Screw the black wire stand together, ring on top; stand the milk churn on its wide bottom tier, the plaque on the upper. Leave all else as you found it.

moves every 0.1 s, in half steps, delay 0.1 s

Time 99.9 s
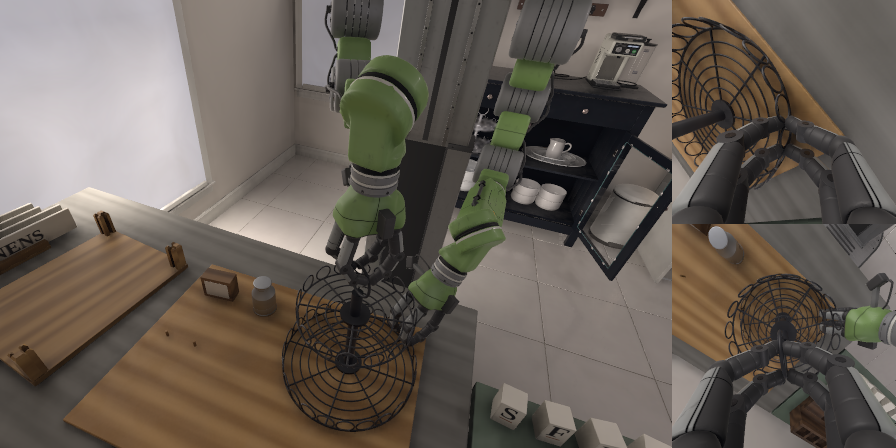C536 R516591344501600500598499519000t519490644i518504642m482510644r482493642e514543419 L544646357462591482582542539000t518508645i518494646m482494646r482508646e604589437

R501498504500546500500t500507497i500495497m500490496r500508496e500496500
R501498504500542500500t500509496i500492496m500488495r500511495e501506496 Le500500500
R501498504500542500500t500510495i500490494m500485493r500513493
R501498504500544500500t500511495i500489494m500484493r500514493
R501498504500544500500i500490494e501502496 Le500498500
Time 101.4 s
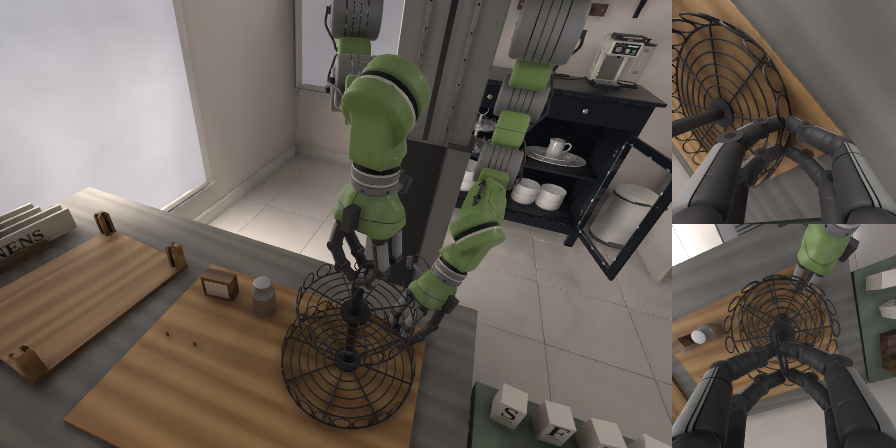C536 R515591343500600500571500430000t518489645i518502640m482510644r482495642e514541420 L544646357462591482582542538000t518508645i518494645m482493646r482507646e604589436

R502500502502528500500i499492495m499485494r499513492
hold
Ri499493496m499483493r499512493
R502500502500502500500
hold
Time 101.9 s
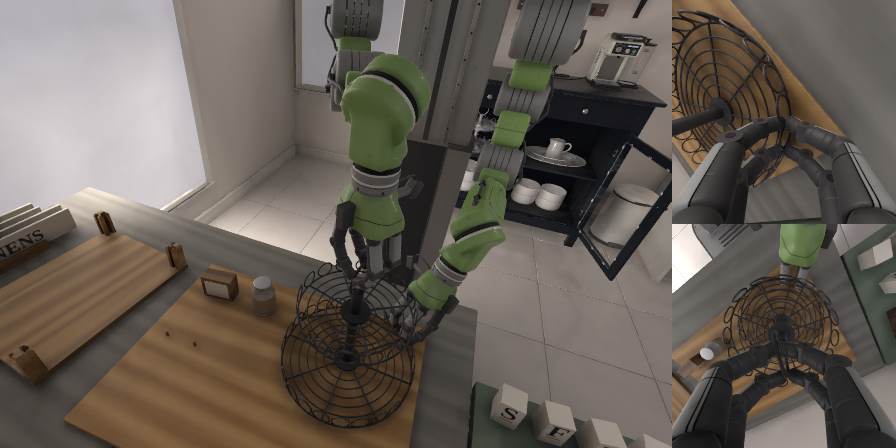C536 R516591343500600500560500420000t518488645i518501640m482511645r482496641e514539420 L544646357462591483582542538000t518508645i518494645m482493646r482507646e603589436

R503500503500504500500
R503502503500516500500 Li500523487r500482492
R503502503500530500500e499510496 Le500498502
R502502502500538498500i499494496m499483493r499512494
R502502502502536500500i499494496m499483492r499512494e499512494 Le500498502
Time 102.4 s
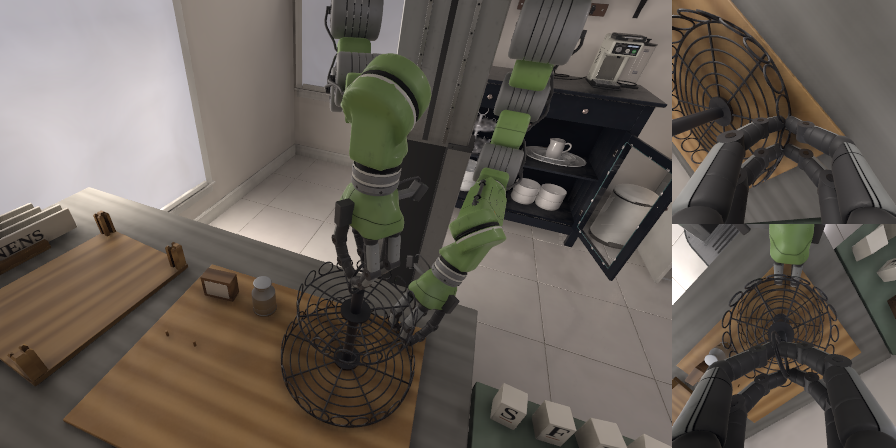C536 R516591343500600499546499411000t518488645i518500640m482512645r482496640e514541420 L544645357462591483582542538000t518508646i518494645m482493646r482507646e603588436

R502502502502524500500i499494496m499482492r499511494
Rt502513494i499495497m498482492r499511494
Ri499495497m498481492r499510495
Ri498495497m498481492r498510495
Rt501509496i499496498m499486494r499508496 Lt500486493m500526483
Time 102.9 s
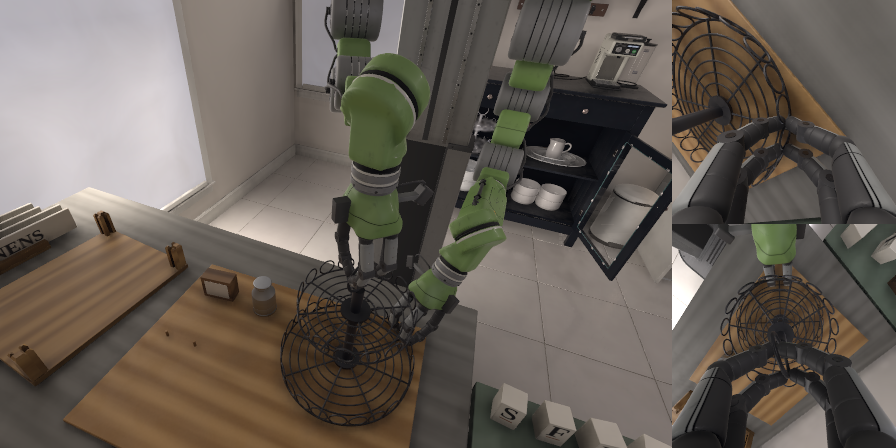C536 R515591344500600500537500407000t518488645i518500639m482513645r482496640e514542420 L544645357462591483582542538000t518508646i518494645m482492646r482506646e603588436

R502500502t500503499i500499500m500495499r500503499
Rt500499500i500501500m500501500r500499500
Rt500499500i500501500e499510496 Le500498502
Rt500499500i500502500m500501500r500498500
R503498503t500499499i500503500m500501499r500498500
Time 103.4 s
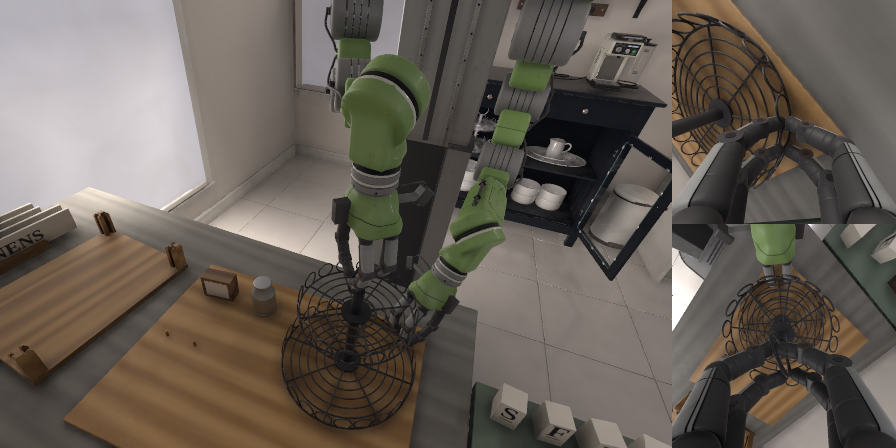C536 R516591343500600500536500407001t517484646i518501640m482515646r482495641e514543419 L544646357462591482582542539000t518507645i518494646m482493646r482507646e604588437

R503496503t500496500i500510502m500505500r500493502
R503490503t501494500i500515505m500508501r500488504
R500478502t501493501i500515506r500487505
R495460503496502501500t502495501i500512505m500504501r500490504 Lt500488495i500524486r500481491
R485442505492504502500t501498500i500508502r500493502
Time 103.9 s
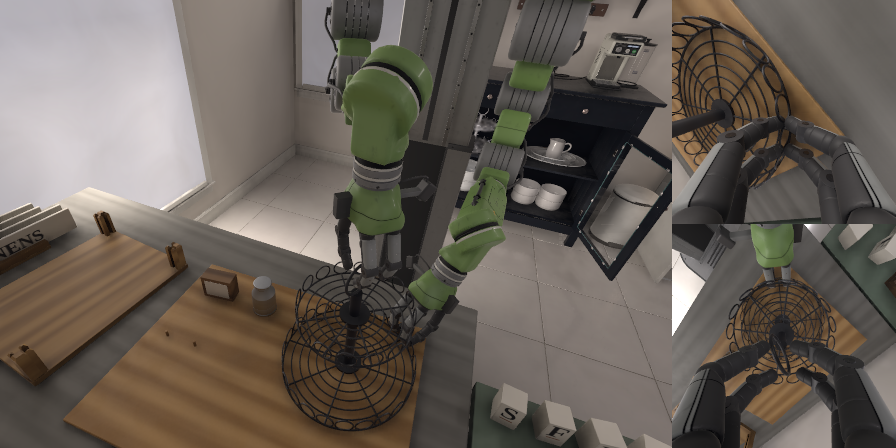C536 R515586343500600499536499407026t518476647i518518645m482523647r482482645e514541420 L544646357462591482582542539000t518507645i518494646m482493646r482507646e604588437

R469424509482504502500t500501500i500505501r500496501
R453412510474506503500
R443406512470508504500e480504531 Le500498500
R439404513468510503500
R439408511468510503500r500499500
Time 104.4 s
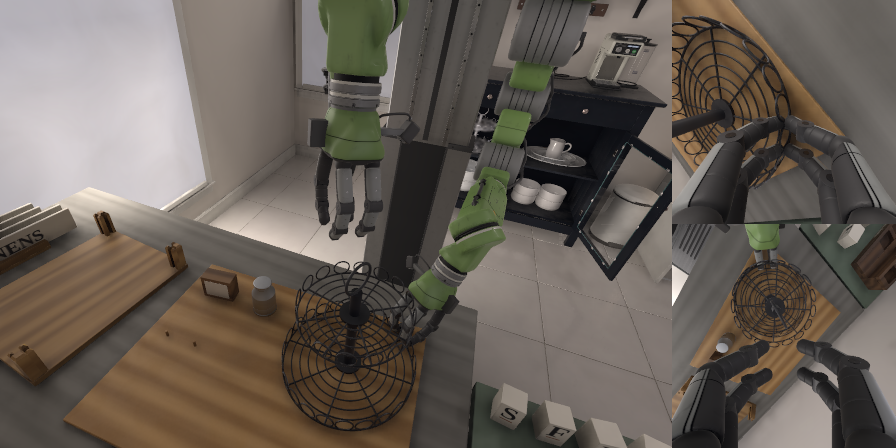C536 R503563345497597476530478407030t518477647i518522646m482523647r482478646e510539428 L544646357462591482582542539000t519507645i518494646m482493646r482507646e604588437

R445414510470508502500
R458434507478506503500
R473456506484504503500e493494504 Le500510500
R489478504492502502500
R497494503
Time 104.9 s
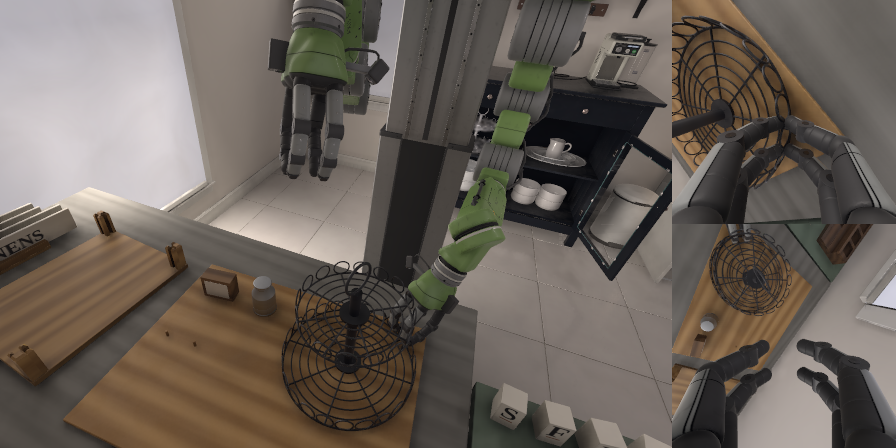C536 R493548345493591459526461411030t518477647i518522646m482523647r482477646e507538432 L544646357462591482582542539000t519507645i518494646m482493646r482507646e604589437

hold
hold
L500494502t500490496i500518490m500520488r500486493
Lt500497499i500506497m500507497r500495498
Lt500501500i500499500m500499500r500501500
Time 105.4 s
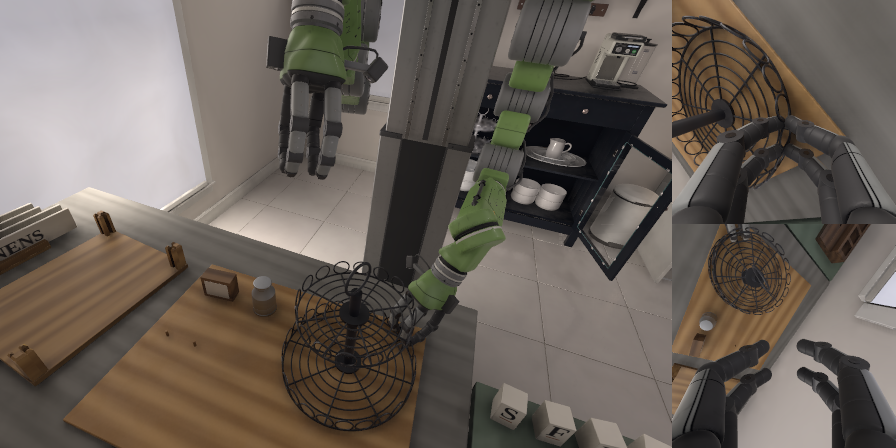C536 R493548345493591459526462411030t518477647i518522646m482523647r482477646e507538432 L544645357462591482582542539000t519508646i518493646m482493646r482508646e604589437

Lt500501500i500499500m500499500
Lt500501500i500499500m500499500r500501500
Lt500502499i500498499m500498499r500501499
L503498503t500505499i500493499m500494499r500506499
L503496503t500513500i500487500m500487499r500514499
L505490505t500517501i500483501m500483500r500517500
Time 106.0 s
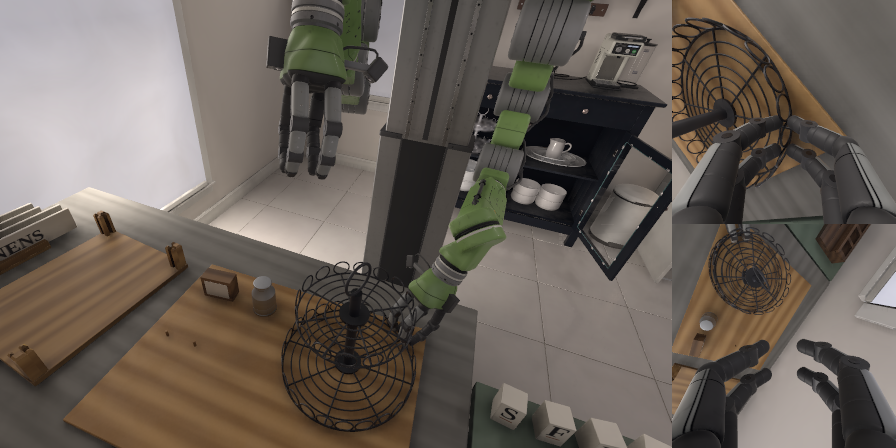C536 R493548345493591459526462411030t518477647i518522646m482523647r482477646e507538432 L544645357462591482582542538009t519513645i518488645m482488646r482513646e604589437

L508480509t500518501i500481501m500482501r500518501
R501498504 L512470520496504501500t500516501i500483501m500483501r500516501
L512464536488510502500t500509500i500488500r500511500
L496468560478522503500
L476472579470532502500
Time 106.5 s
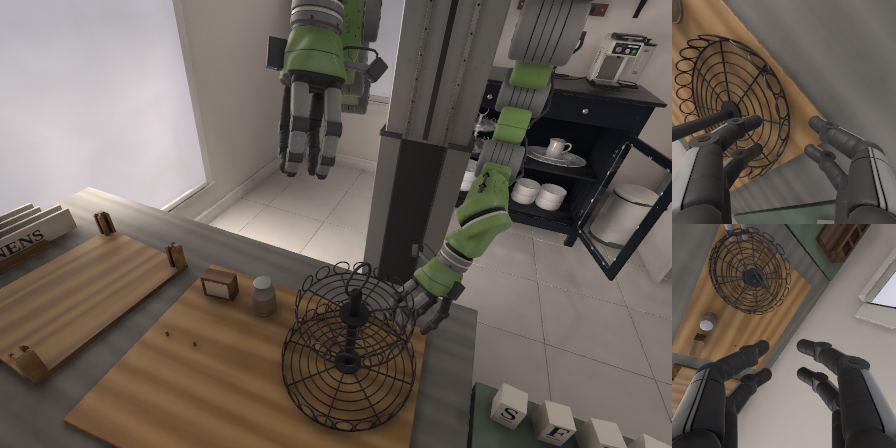C536 R493548345493591459526462411030t518477647i518522646m482523647r482477646e507538432 L546638363460589478583546531056t519536647i518465647m482465647r482535647e609587446

L449474578467538499500
L426474567466540495500
L408474550469540490500
L397476536475536487500
L392478529478534484500
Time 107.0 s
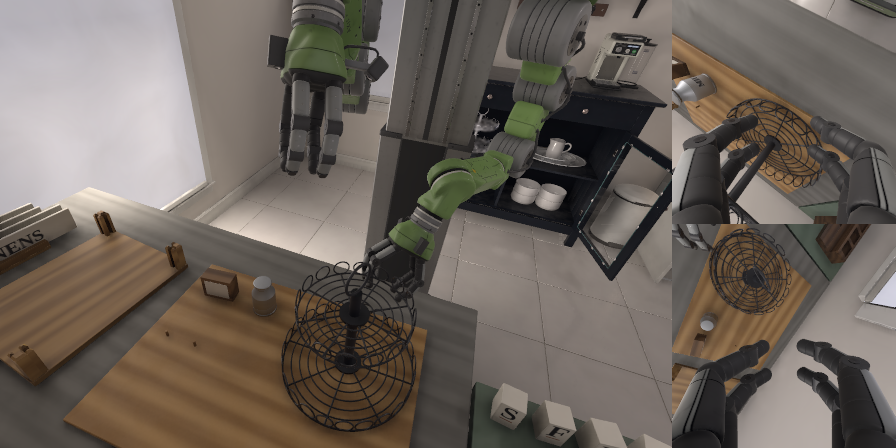C536 R494548345493591459526462411030t518477647i518522646m482523647r482477646e507538432 L528631379455583468589544487058t519537646i518463647m482463647r482537646e614588446

L391480527478534482500
L390482523479538480500
L390482521479540476500
L391482517480542474500
L394484512482544473500
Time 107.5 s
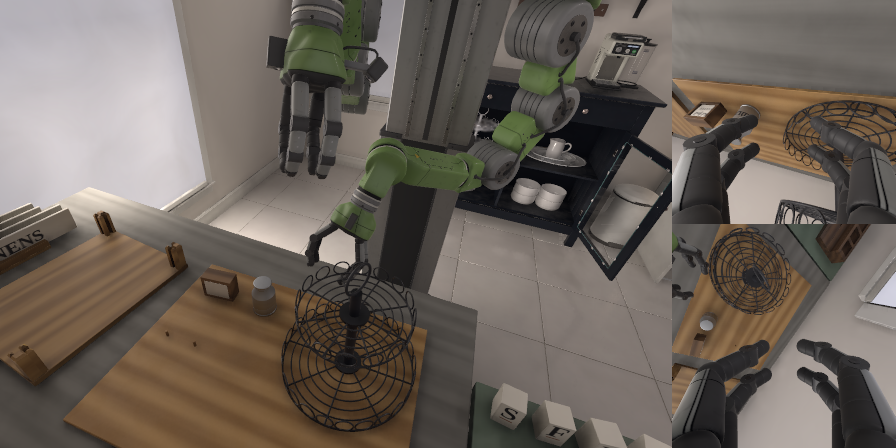C536 R493548345493591459526462411030t518477647i518522646m482523647r482477646e507538432 L498627385460585465585519450058t519537646i518463647m482463647r482537646e591587434

L407492505485538477500
L426502499488530482500
L456508495494518491500
L480510492498506498500
hold
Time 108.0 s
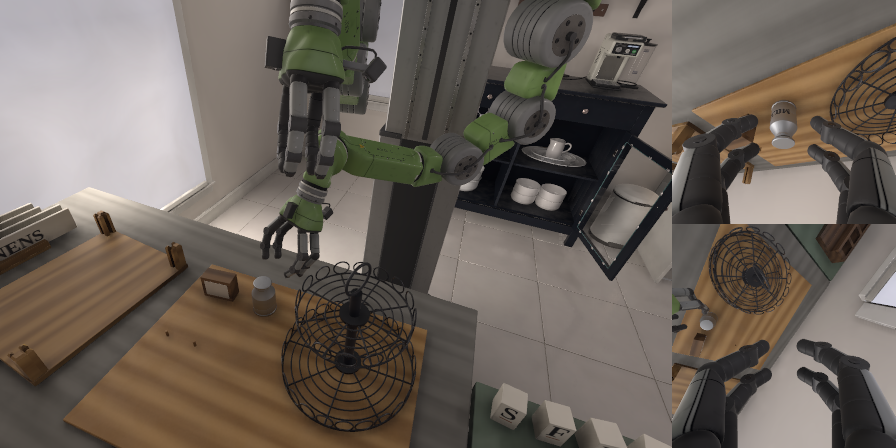C536 R493548345493591459526462411030t518477647i518522646m482523647r482477646e507538432 L479627385466588466570500428058t519537646i518463647m482463647r482537646e573582430

hold
hold
L502500500500500500500
hold
L500500500t500497500i500503500m500503500r500497500
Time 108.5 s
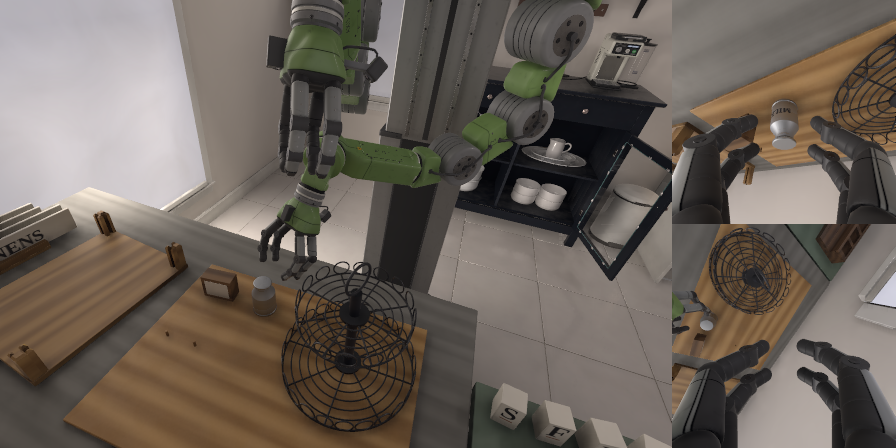C536 R493548345493591459526462411030t518477647i518522646m482523647r482477646e507538432 L478628385465587466570500429058t519537646i518463647m482463647r482537646e573582430

L497504497t500495500i500505500m500505500r500495500
L492510491i500505500m500505500
L487518486t500495500i500505500m500505500r500495500
L484524483t500495500i500505500m500506500r500495500
L484526483i500505500r500495500
